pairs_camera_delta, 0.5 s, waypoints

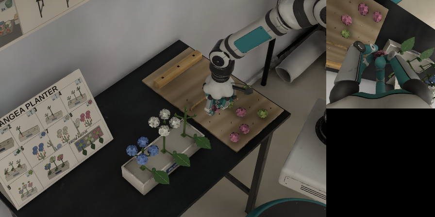R 184 -6 1802, 0 65 76, -97 20 -17, 33, tips 0 -24 147, -11 5 125, 16 21 147, 12 -18 98, -24 -8 147. Base. Camera 1545, 0 -65 -76

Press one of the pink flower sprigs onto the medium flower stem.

position x=-70 y=+1 z=-64 rotation rx=-0.4 ry=-21.7 rz=-25.8 grip=-4 thumb thumb_x=+0 thumb_y=+0 thumb_z=+0 index index_x=-1 index_y=+0 index_z=-1 middle middle_x=-3 middle_y=-3 middle_z=-2 ring ring_x=-1 ring_y=+1 ring_z=+3 little little_x=+5 little_y=+3 little_z=-2 | base forward=+0 left=+0 turn_left=+0.0
